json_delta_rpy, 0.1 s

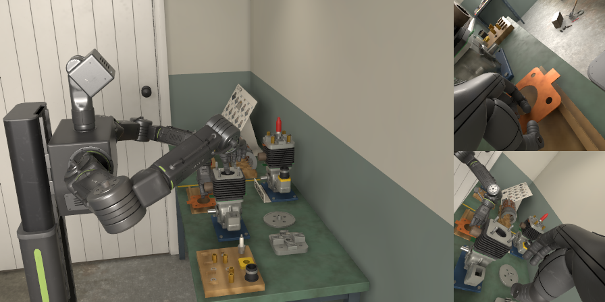R 446 -223 312, 12 29 -95, 36 88 31, 34, tips 13 16 104, 18 63 105, 4 62 105, -11 63 102, -23 64 92. L 421 198 21, 0 0 -100, 1 100 0, 6, tips 14 -26 89, 15 -52 92, 5 -37 57, -8 -34 50, -18 -34 46. Base. Camera 230 -1392 776, 17 93 -34, 98 -18 -2

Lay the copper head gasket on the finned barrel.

{"left": {"position": {"x": 0.0, "y": -0.1, "z": 2.4}, "grip": 0.03}}
